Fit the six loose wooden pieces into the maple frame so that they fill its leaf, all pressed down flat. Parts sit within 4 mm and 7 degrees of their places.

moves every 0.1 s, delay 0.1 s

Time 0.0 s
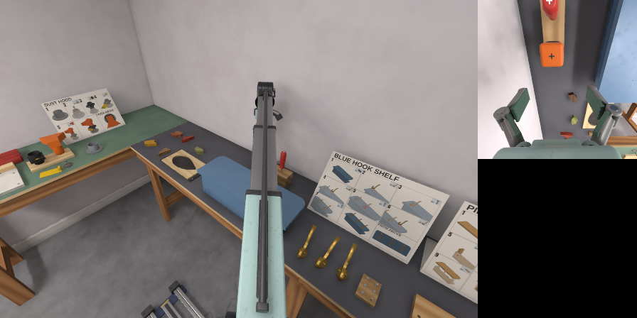C536 R528637498500600500435500424096e525585473

hold
B502500500
B509500500
B518500500
B527499500
B536499500
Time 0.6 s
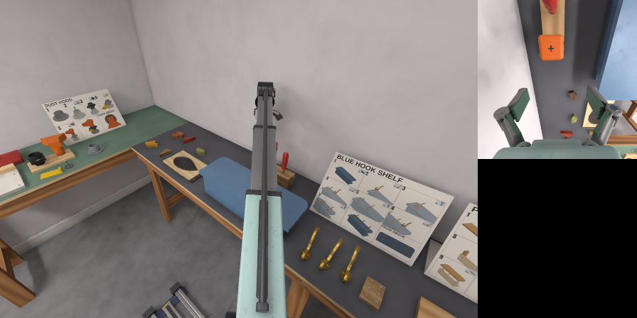C536 R528637498500600500435500424096e525585474

B544499500
B551499500
B557499500
B562498500
B567498500
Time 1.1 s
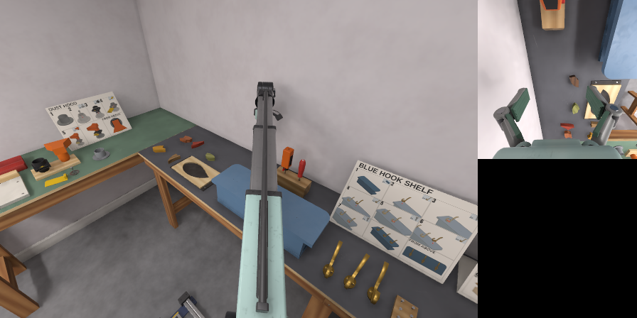C536 R528637498500600500435500424096e526585474

B570499499
B572499499
B572498500
B572498500
B570498500
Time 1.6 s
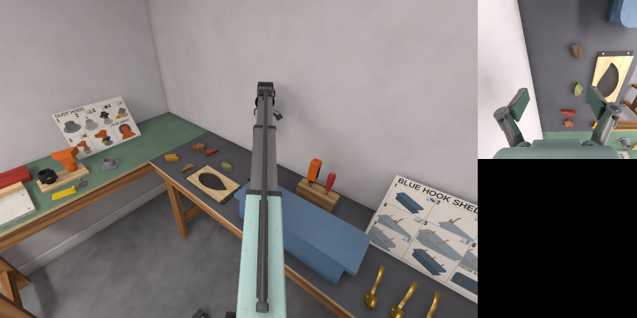C536 R528637498500600500435500424096e528585471

B568499500
B564499500
B559498500
B553499500
B546500500
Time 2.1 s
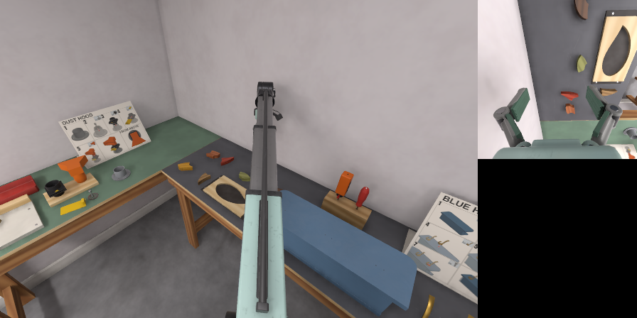C537 R528637498500600500435500424096e525585473

B538499500
B530499500
B521499500
B512500500
hold
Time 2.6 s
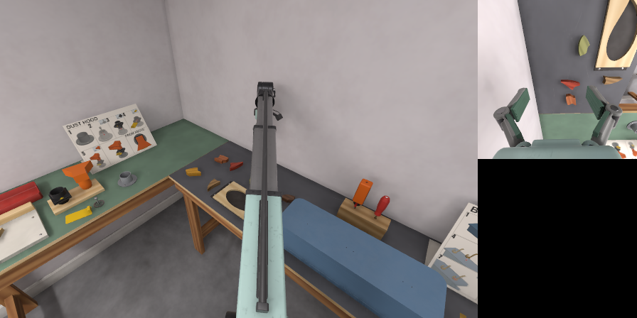C537 R528637498500600500435500424096e526585473

hold
hold
hold
hold
hold
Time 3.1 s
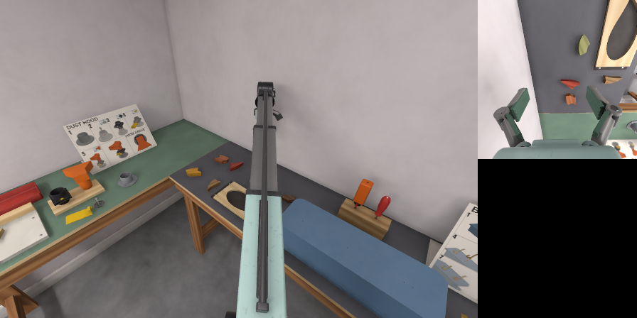C536 R528637498500600500435500424096e526585473

R505505492500510500500
R509510483500521500496
R515515474500533500500
R517517469500540500493
R519519467500544500500
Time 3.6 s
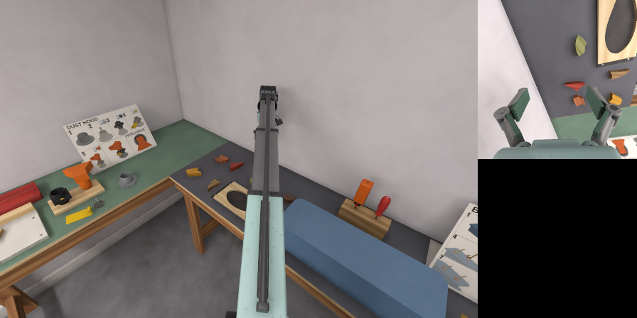C536 R532641490500600500414500449089e529589466

R519520465500545500500
R520520465500544500497
R519520465500544500495
R519520466500544500500
R520520466500545500497
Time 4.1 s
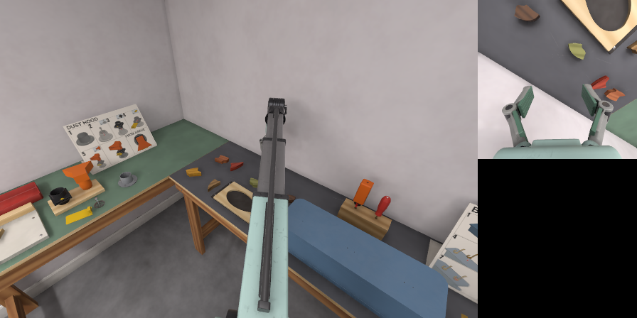C536 R540649476500600500400500508084e535596453

R519520466500545500500
R519519466499545500500
R519519466499544500500
R520519466500544500495
R519520465500544500500
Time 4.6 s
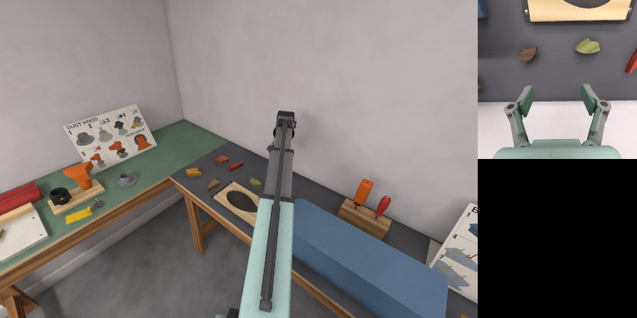C536 R549659460500600500433500574076e544605436

R519521465500545500500
R519522466500545500497
R519526467500544500496
R517536470500539500500
R514546475499533500500
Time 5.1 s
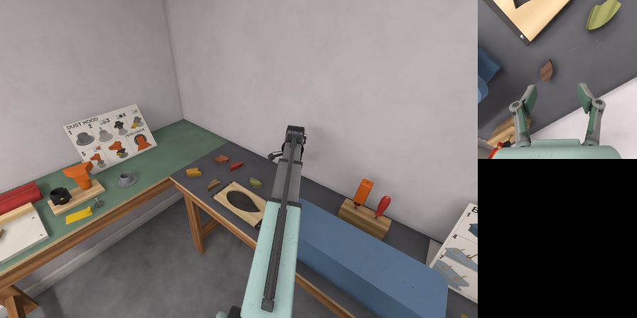C536 R557668446500600500488500599072e549612424

R510550483500522500500
R506546490500513499500
R503532495
R501517498
R500506500500500500500
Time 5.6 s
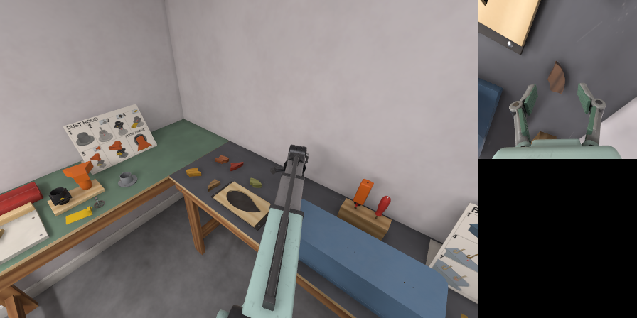C536 R560687440500600500515500599072e552630416

hold
hold
hold
R500507499500500500489
R501514498500500500485
R501519498
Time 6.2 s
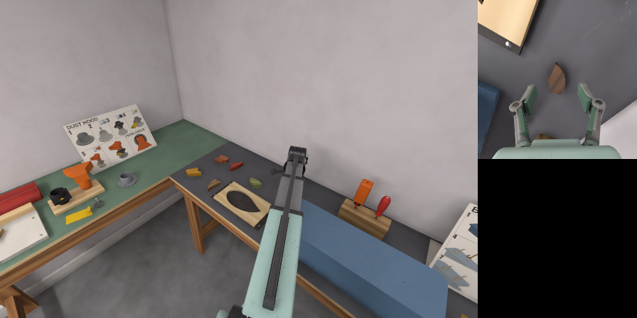C536 R560689440500600500515500599066e552632416

R501518499
R500513500
R500509500
hold
hold
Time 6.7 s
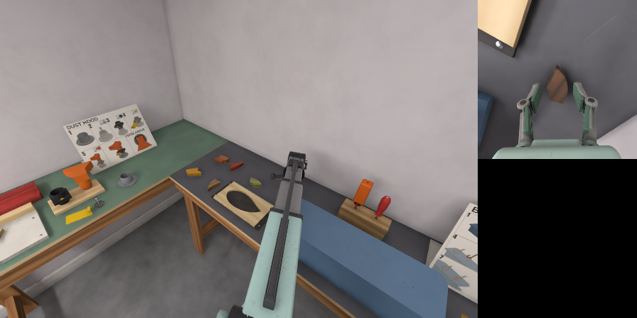C536 R560695440500600500515500599057e552637416

hold
R500500500500500500487
hold
hold
hold
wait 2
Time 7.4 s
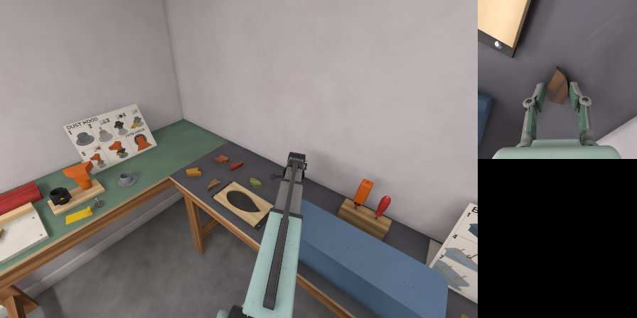C536 R560695440500600500515500599044e552637416

R500500500500500500479
hold
hold
hold
R500493500
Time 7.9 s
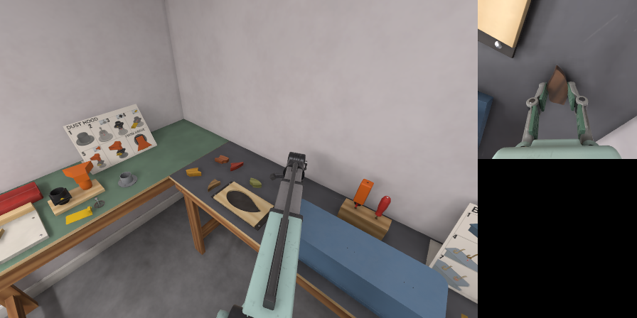C536 R560695440500600500515500599036e552637416

R499481500
R490472501
R475471504
R458477507
R445487508
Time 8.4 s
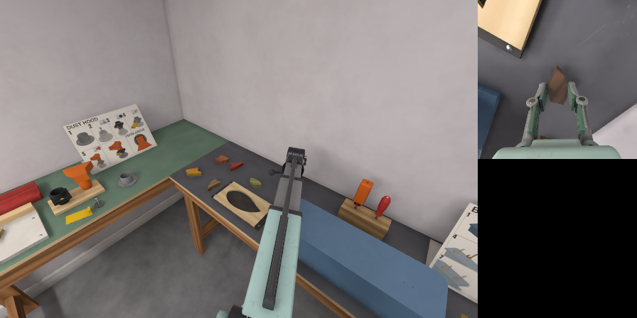C536 R555686441500600500515500599036e546628417

R439495509500501500500
R437499509
R436500509500501501500
R436500509500501501500
R436500509
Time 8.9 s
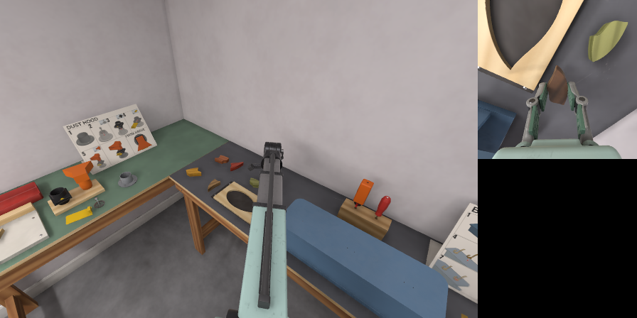C536 R529684445501600500516500599036e523627420

R436500510500501501500
R436501510
R437501510500501500500
R446506508500501500500
R462515505
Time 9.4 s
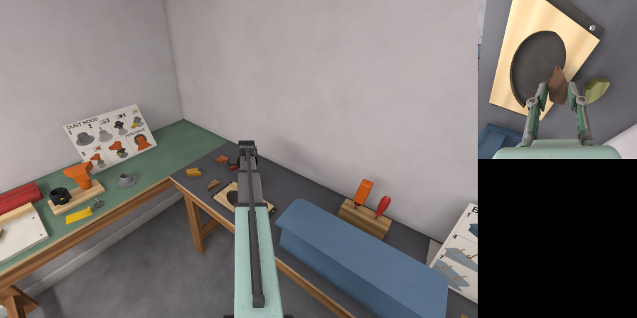C536 R500685449501600500517500599036e499628424

R479519503
R491514501
R497507500
hold
hold
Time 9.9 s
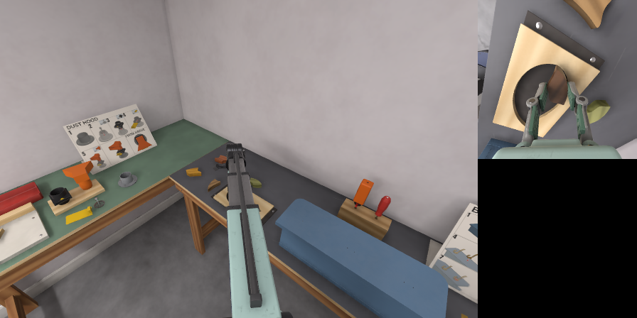C536 R493690450500600500518500598036e495632425

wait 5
R501500500
R503501500
R504503500500501500500
R504504499
R502505500
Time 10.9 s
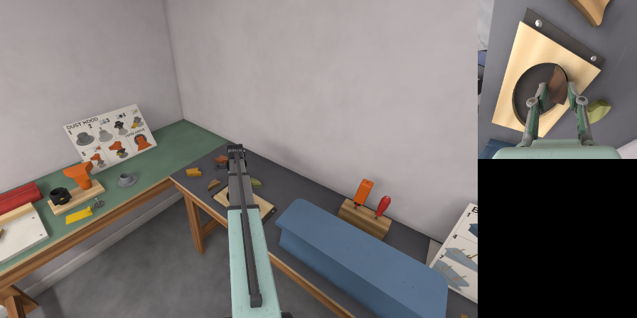C536 R494691450500600500518500598036e496633425

R500505501
R499506503500499500500
R499506503
R500507502
hold
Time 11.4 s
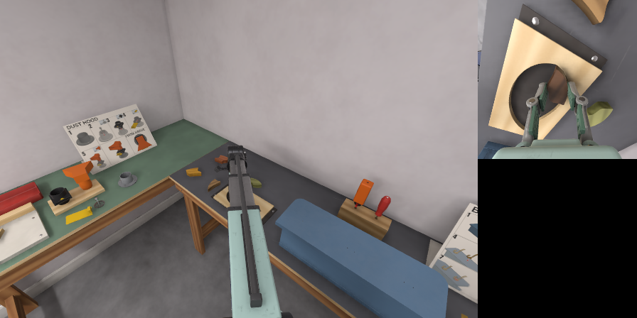C536 R494693451500600500518500598036e496635426

R500503500
hold
hold
R500501500500500500510
R500501500500500500508
hold
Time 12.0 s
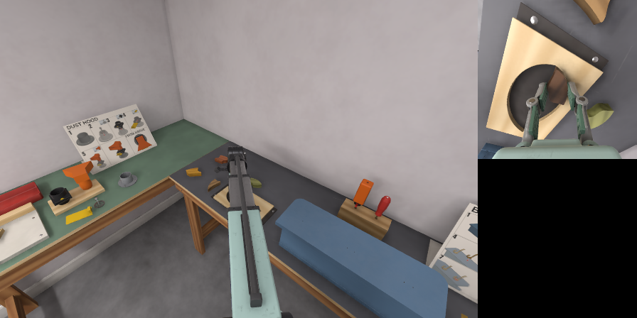C536 R494694451500600500517500598039e496636426

hold
R500496500
R501485501500501500500
R506476506500505500504
R520476518500516500500
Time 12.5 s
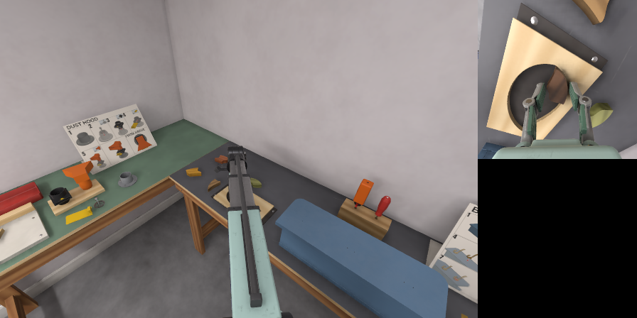C536 R494691451500600500518500598044e496632426

R534483531500528500508
R544493541500536500500
R546500543500538500500
R543505540500536500500
R536507533500530500500
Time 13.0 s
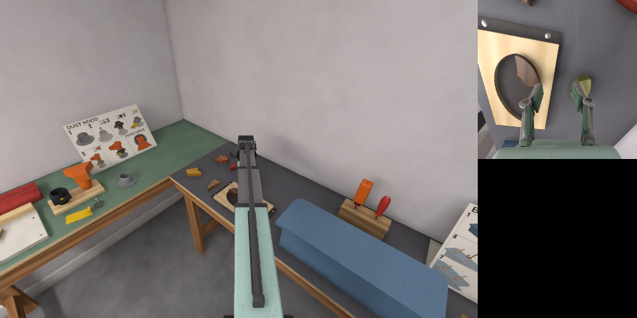C536 R510686465500600500559500581052e511629442

R522506520500519500500
R511504509500509500503
hold
hold
R500501500
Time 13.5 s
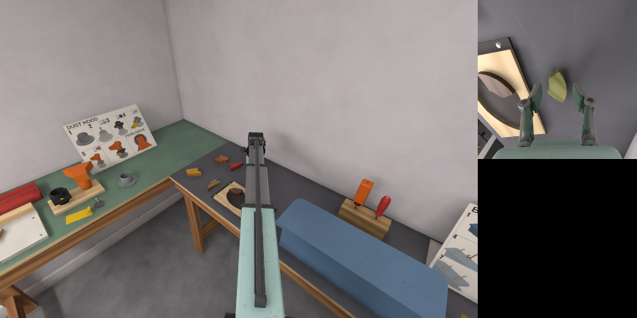C536 R517688472499600500576501565055e516631447

hold
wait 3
R500506500
R500512500
R500516500
R500516500
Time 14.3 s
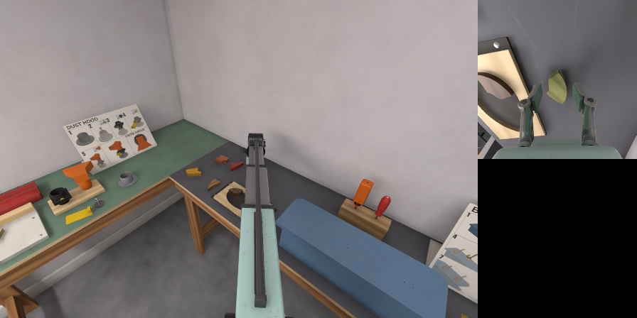C536 R517691472500600500575500566055e516634447

R500512500
R500508500500500500489
hold
hold
hold
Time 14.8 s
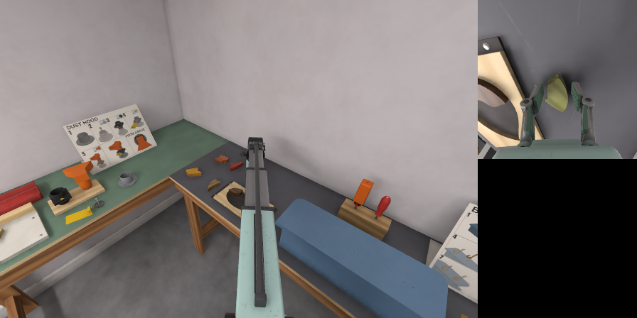C536 R517695472500600500575501566044e516637447

R500500500500500500479
hold
hold
hold
R500498500
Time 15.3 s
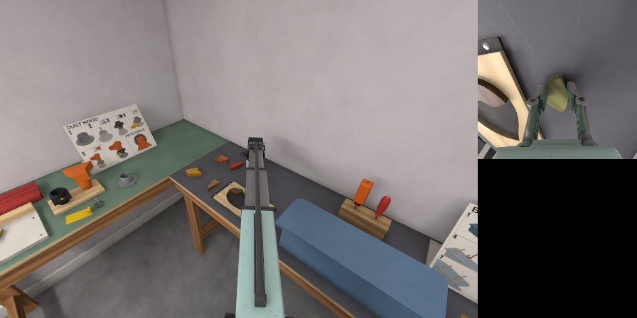C536 R517695472500600500575501566035e516637447

R499487500
R499474499500497500500
R495466494500487500500
R491468489500476500500
R486479483500465500500
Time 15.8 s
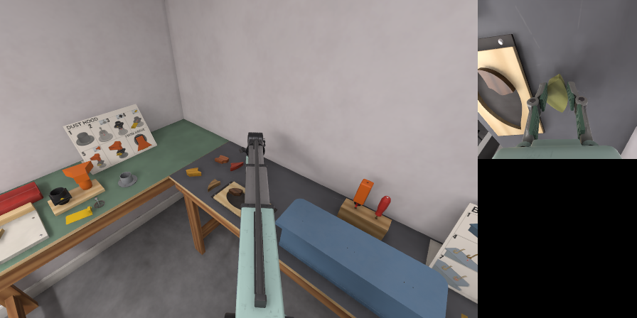C536 R516685470500600500566500575035e515628446

R483490481500459500500
R483497479500456500500
R483500479500455500500
R483500479500455500500
R482500479500455500500
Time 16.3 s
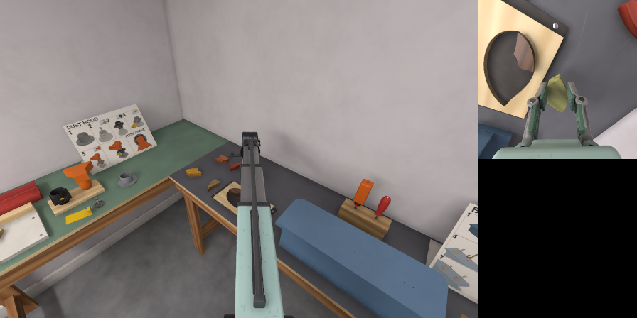C536 R509683462500600500507500600035e508626437

R482500479500456500500
R483500479500456500500
R483500479500455500500
R483500479500455500500
R483500479499455500500
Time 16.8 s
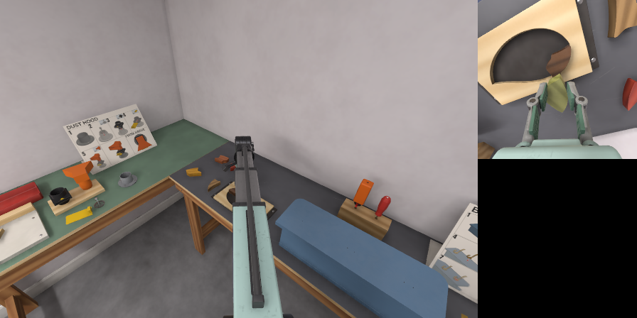C536 R501683452500600500442500582035e502626427

R483500479499455500500
R482500479500455500500
R482500479500455501500
R483500479500455501500
R483501480500456500500
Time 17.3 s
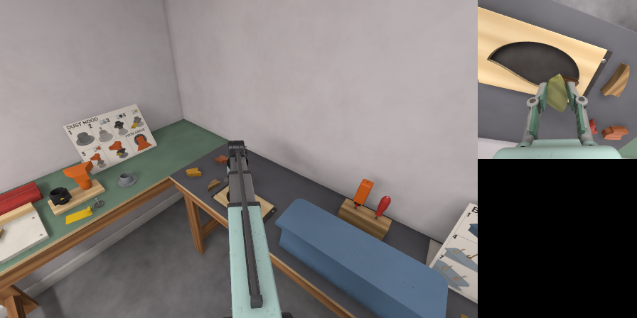C536 R493683443500600500404500526035e495626418

R485507482500461500500
R488513485500468500500
R493513491500480500500
R496509496
hold
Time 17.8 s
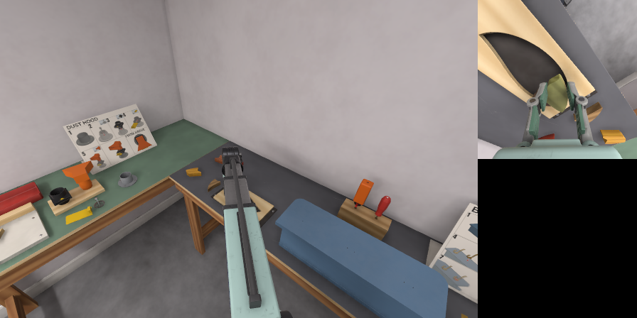C536 R488686437500600500401500484035e491629413

hold
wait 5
R500500499500499500500
R500502499500497500500
R501504499500496500500
R501506500
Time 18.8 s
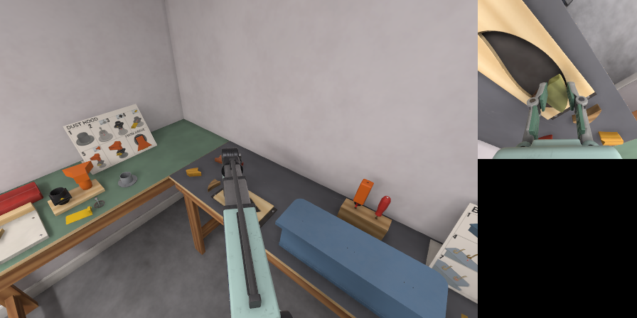C536 R488687437500600500402500482035e491630412

R500507500
R500507500
R500507500
R500506500
R499506501500501500500
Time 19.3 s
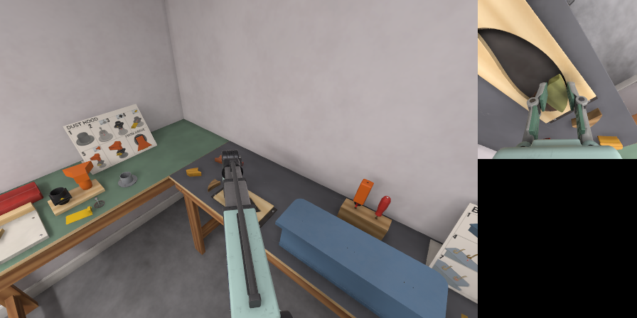C536 R489690437500600500402500480035e491632412

R498505502500504500500
R497504503500506500500
R497504503500507500500
R497504502500506500500
R498505501500504500500
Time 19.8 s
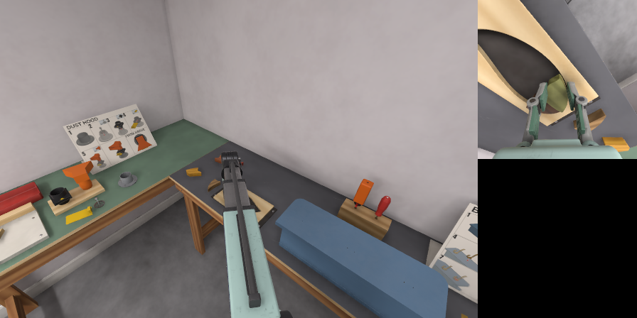C536 R487692438500600500401500487035e490634413

R499505501
hold
hold
R500502500500500500510
R500502500500500500508
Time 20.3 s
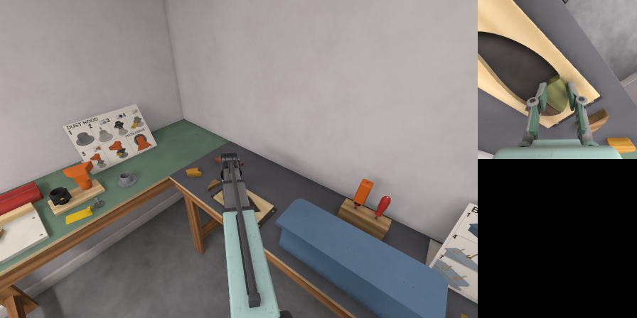C536 R487694438500600500401500489035e490635414

hold
hold
R501498500
R500490500
R498480502500502500500
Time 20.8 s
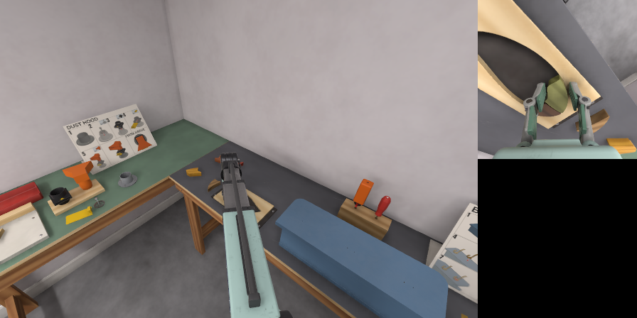C536 R487693438500600500401500489043e490635413

R489476511500510500500
R478479523500520500503
R468488534500529500500
R462496539500534500505
R460500541500536500500
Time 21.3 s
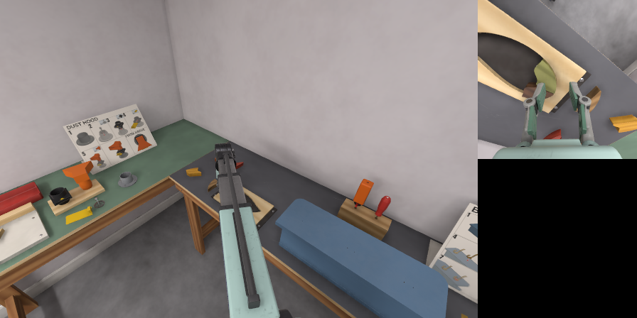C536 R478686448500600500402500520048e482628424

R459502541500536501500
R463504538500533501500
R468506532500528501500
R479506522500519500500
R489505511500510500500
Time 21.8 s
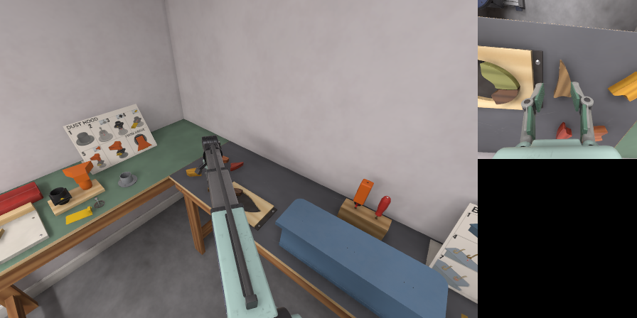C536 R462688464500600499421500562048e468630440

R496503503
R499502500
hold
hold
hold
R500506500
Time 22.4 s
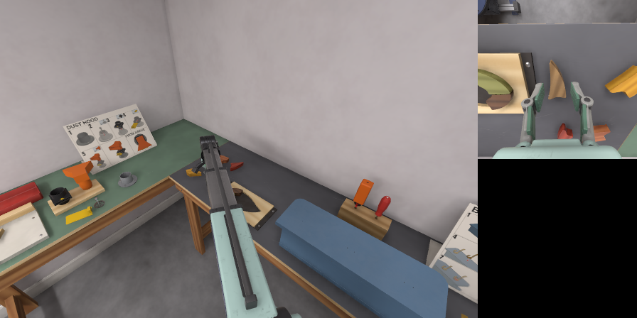C536 R461688465500600500423500564048e467631440

R500511500
R500516500500501500500
R500515500
R500512500
R500508500501500500490
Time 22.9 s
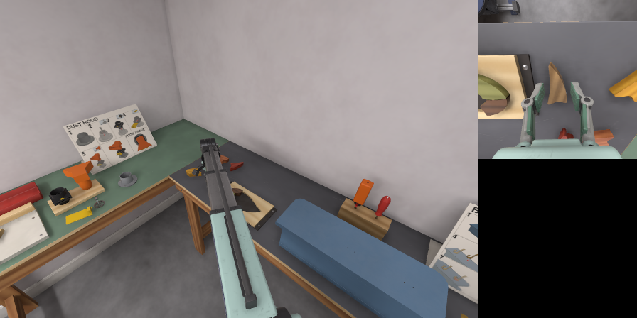C536 R461693465500600500424500564048e467635441

hold
hold
hold
R500500500500500500479
hold
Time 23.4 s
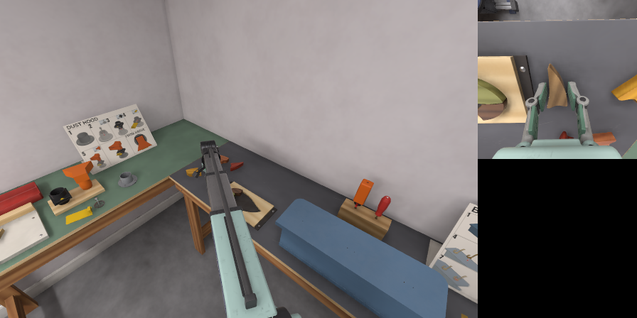C536 R461695465500600500424500564034e467636440

hold
hold
R500498500
R500487500
R502474498500498500500
R510467491500489500500
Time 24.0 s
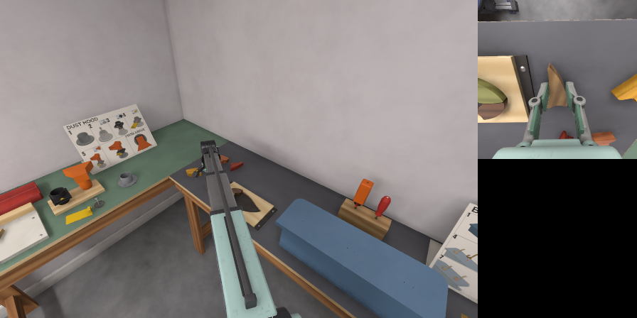C536 R462693465500600500424500564030e468633440

R521467482500478500500
R532478473499467500500
R539489467500460500500
R542498465500457500500
R542500464500456500500
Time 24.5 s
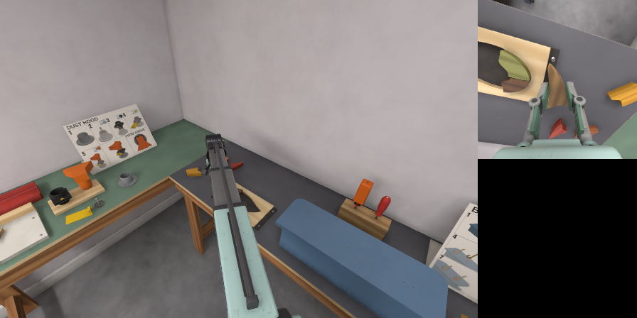C536 R473682455499600500404499528030e479626428

R542500464500456499500
R542500464500456499500
R542500464500456499500
R542500465500456499500
R542500465500456500500
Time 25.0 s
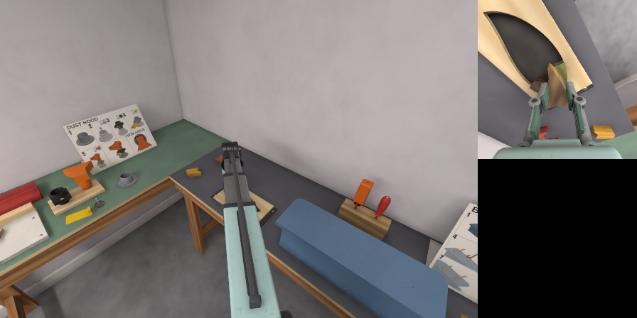C536 R491682439500600500407500462030e495626412

R542501465500456500500
R541503465499457500500
R537507467500460499500
R526515477500472499500
R515521488500484499500
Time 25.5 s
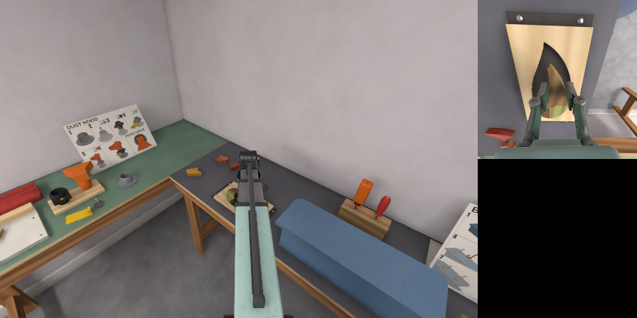C536 R509684424499600500448500414030e510628398

R505518497
R501511500
hold
R500501500
hold
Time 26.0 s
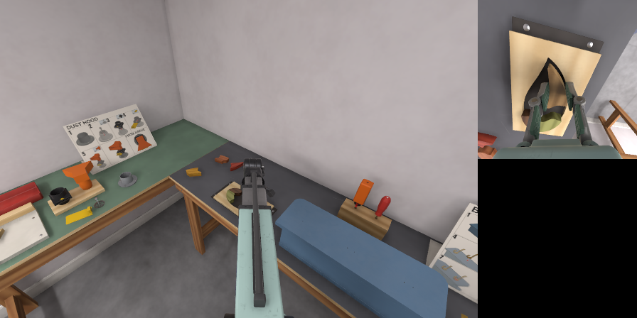C536 R511690422500600500456500410030e510632397

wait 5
R500502500
R500503499
R500505500
R500504499
R502504499500499500500
